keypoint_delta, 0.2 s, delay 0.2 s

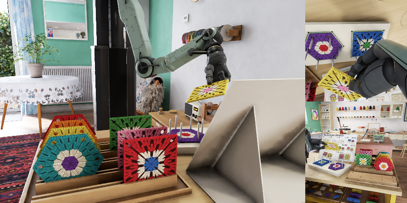R 211 96 779, -37 26 -89, 47 88 6, 1, tips 19 45 149, 31 65 151, 8 67 149, -13 51 67. Camera 304, 0 20 98, 100 -2 0

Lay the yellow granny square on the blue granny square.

R528603543597447475579443474t502513496i498493498m500496498r500499500
